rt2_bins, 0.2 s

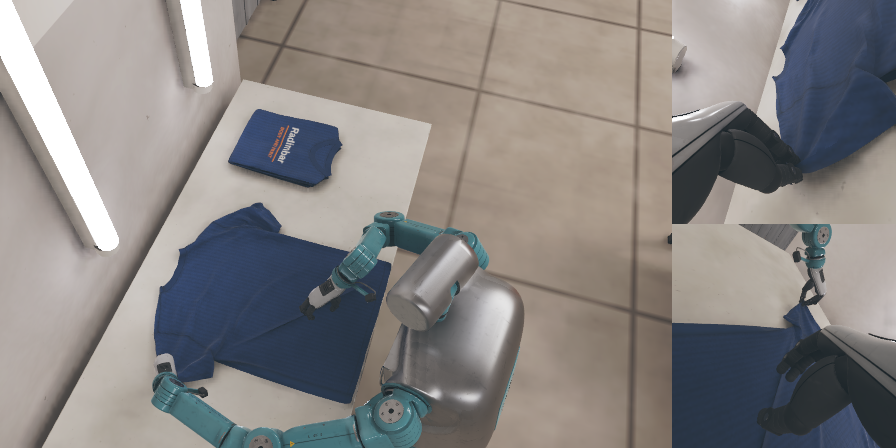R 387 -18 147, 0 0 -100, 70 71 0, 46, tips 15 16 124, 21 77 125, 4 78 125. L 703 305 47, 20 4 -98, -69 72 -11, 0, tips 15 -36 125, 21 -50 126, 5 -49 125. Base. Camera 77 699 1726, 21 -52 -83, -90 -43 4

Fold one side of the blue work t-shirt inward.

0 128 128 128 128 128 128 130 128 128 128 128 128 128 128 128 128 127 131 128 128 128 131 255 128 128 128 128 128 128 128 128 128 124 138 123
